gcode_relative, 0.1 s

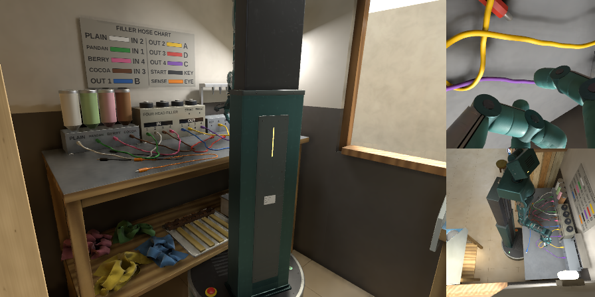R 375 -96 81, 42 -23 -88, 75 -46 48, 35, tips 0 29 106, 21 12 152, -21 12 153. Base. Camera -889 458 298, 90 -35 -25, -36 -93 1

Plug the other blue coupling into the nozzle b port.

G91 G1 X-16.5 Y-16.8 Z-0.1 A0.2 B0.2 C-5.8 S34.5
